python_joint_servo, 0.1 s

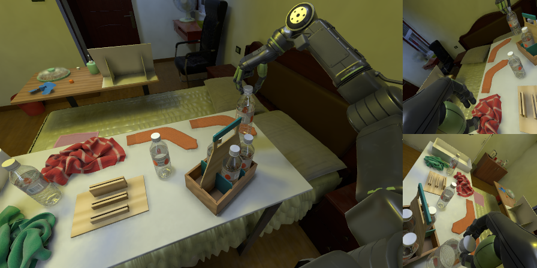R joints 91 55 -63 64 108 -92 -49, 544 -353 1149, -1 1 -100, 45 89 0, 24, tips 14 25 124, 24 65 126, 6 63 125, -10 42 57, -22 41 52. L joints 101 55 -69 64 111 -84 -37, 563 341 1218, 8 -9 -99, -62 78 -12, 23, tips 15 -28 124, 24 -65 126, 6 -66 126, -10 -41 66, -22 -39 59. Torso joints 458. Base. Camera 103 -28 1432, 69 -25 -68, -34 -94 0
right.servo_j([1.582, 0.952, -1.102, 1.118, 1.885, -1.600, -0.852])
right.gripper.move(0.024)
right.move_thumb(0.014, 0.025, 0.124)
right.move_index(0.024, 0.065, 0.126)
right.move_middle(0.006, 0.063, 0.125)
right.move_ring(-0.010, 0.042, 0.057)
right.move_little(-0.022, 0.041, 0.052)
left.servo_j([1.761, 0.959, -1.212, 1.122, 1.931, -1.469, -0.648])
left.gripper.move(0.023)
left.move_thumb(0.015, -0.028, 0.124)
left.move_index(0.024, -0.065, 0.126)
left.move_middle(0.006, -0.066, 0.126)
left.move_ring(-0.010, -0.041, 0.066)
left.move_little(-0.022, -0.039, 0.059)
torso.move(0.458)
base.move(0.000, 0.000, 0.000)

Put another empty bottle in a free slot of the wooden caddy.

right.servo_j([1.546, 0.949, -1.090, 1.279, 1.873, -1.527, -0.714])
right.gripper.move(0.009)
right.move_thumb(0.016, 0.033, 0.122)
right.move_index(0.023, 0.060, 0.124)
right.move_middle(0.006, 0.060, 0.124)
right.move_little(-0.021, 0.040, 0.052)
left.servo_j([1.762, 0.961, -1.212, 1.126, 1.932, -1.469, -0.646])
left.move_middle(0.006, -0.066, 0.125)
left.move_ring(-0.010, -0.041, 0.065)
left.move_little(-0.021, -0.039, 0.059)
